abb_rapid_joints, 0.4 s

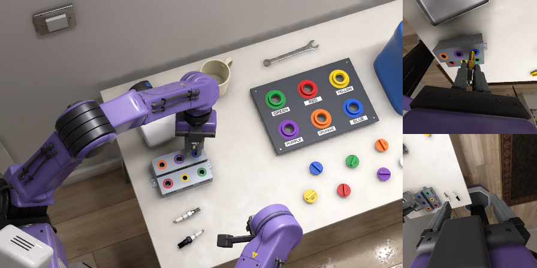R joints 132 -1 60 55 102 115 -171, 537 16 290, 0 0 -100, 0 -100 0, 94. L joints 149 5 -19 98 46 -76 -117, 480 322 118, -9 -33 -94, 96 -27 0, 17. Torso joints 616. Camera 272 -178 1684, 14 32 -94, 97 -25 6
T_ROB_R: MoveAbsJ [131.8,-1.3,60.4,55.3,101.9,115.0,-171.3], vmax, fine, tool0;
T_ROB_R: g_MoveTo 94.0;
T_ROB_L: MoveAbsJ [148.9,5.0,-19.3,98.5,45.7,-76.0,-117.4], vmax, fine, tool0;
T_ROB_L: g_MoveTo 17.0;
Set_torso [616.2];

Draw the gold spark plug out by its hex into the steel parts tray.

T_ROB_R: MoveAbsJ [131.8,-1.2,60.5,55.4,101.9,115.0,-171.2], vmax, fine, tool0;
T_ROB_L: MoveAbsJ [151.5,-0.6,-21.2,104.7,35.4,-64.0,-133.7], vmax, fine, tool0;
T_ROB_L: g_MoveTo 0.0;
